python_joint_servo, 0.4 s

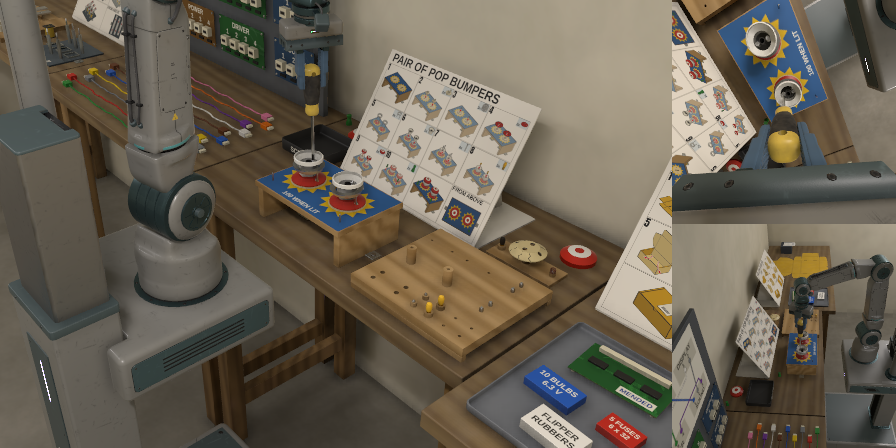R joints -11 -3 0 109 1 72 122, 420 71 269, 2 2 -100, -93 37 -1, 31. Torso joints 510. Base. Camera -474 -1009 821, 56 63 -53, 75 -66 1
arm.servo_j([-0.185, -0.059, -0.001, 1.910, 0.019, 1.264, 2.131])
arm.gripper.move(0.031)
torso.move(0.510)
base.move(0.000, 0.000, 0.000)

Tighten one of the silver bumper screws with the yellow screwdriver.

arm.servo_j([-0.186, -0.061, -0.004, 1.908, 0.022, 1.269, 2.013])
arm.gripper.move(0.021)
